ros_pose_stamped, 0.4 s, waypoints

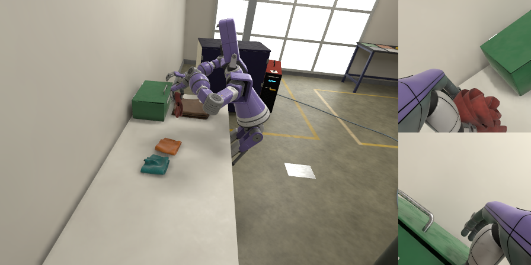R 552 -280 184, 69 25 -68, 64 23 73, 53, tips 15 11 125, 21 79 125, 4 79 125, -12 80 122. L 444 199 263, 0 0 -100, -100 1 0, 13, tips 15 -26 125, 22 -55 125, 3 -53 126, -13 -49 122. Base. Camera 290 1693 991, -1 -84 -54, -100 -5 9
right_pose: {position: {x: 0.5519, y: -0.2797, z: 0.1835}, orientation: {x: 0.527, y: 0.750, z: 0.326, w: 0.229}}
right_gripper: {position: 0.0534}
right_thumb: {thumb_x: 0.0152, thumb_y: 0.0108, thumb_z: 0.1247}
right_index: {index_x: 0.0208, index_y: 0.0792, index_z: 0.1254}
right_middle: {middle_x: 0.0037, middle_y: 0.0793, middle_z: 0.1253}
right_ring: {ring_x: -0.0124, ring_y: 0.0802, ring_z: 0.1217}
left_pose: {position: {x: 0.4437, y: 0.1989, z: 0.2633}, orientation: {x: -0.705, y: 0.709, z: -0.001, w: 0.000}}
left_gripper: {position: 0.0131}
left_thumb: {thumb_x: 0.0154, thumb_y: -0.0256, thumb_z: 0.1250}
left_index: {index_x: 0.0218, index_y: -0.0548, index_z: 0.1255}
left_middle: {middle_x: 0.0028, middle_y: -0.0525, middle_z: 0.1262}
left_ring: {ring_x: -0.0132, ring_y: -0.0490, ring_z: 0.1221}
base: {forward: 0.0000, left: 0.0000, turn_left: 0.000}

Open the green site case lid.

right_pose: {position: {x: 0.5554, y: -0.2793, z: 0.1930}, orientation: {x: 0.527, y: 0.750, z: 0.326, w: 0.229}}
right_gripper: {position: 0.0371}
right_thumb: {thumb_x: 0.0143, thumb_y: 0.0204, thumb_z: 0.1243}
right_index: {index_x: 0.0208, index_y: 0.0793, index_z: 0.1258}
right_middle: {middle_x: 0.0038, middle_y: 0.0791, middle_z: 0.1258}
right_ring: {ring_x: -0.0125, ring_y: 0.0803, ring_z: 0.1216}
left_pose: {position: {x: 0.4437, y: 0.1990, z: 0.2632}, orientation: {x: -0.705, y: 0.709, z: -0.001, w: 0.000}}
left_gripper: {position: 0.0000}
left_thumb: {thumb_x: 0.0161, thumb_y: -0.0453, thumb_z: 0.1198}
left_index: {index_x: 0.0207, index_y: -0.0458, index_z: 0.1220}
left_middle: {middle_x: 0.0039, middle_y: -0.0451, middle_z: 0.1226}
left_ring: {ring_x: -0.0127, ring_y: -0.0472, ring_z: 0.1213}
base: {forward: 0.0000, left: -0.0001, turn_left: 0.000}
